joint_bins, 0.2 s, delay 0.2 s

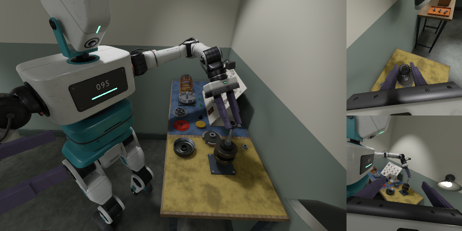R joints 11 43 37 122 -48 87 -39, 329 -229 402, 22 97 -7, 97 -21 14, 128. L joints 104 69 -91 117 -98 62 28, 540 251 266, 60 -25 -76, -39 -92 0, 42. Torso joints 360. Base. Camera 632 -250 649, -47 64 -61, 80 60 1

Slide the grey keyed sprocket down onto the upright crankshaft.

128 128 128 128 128 128 128 255 128 128 128 128 128 127 128 64 128 128 128 128
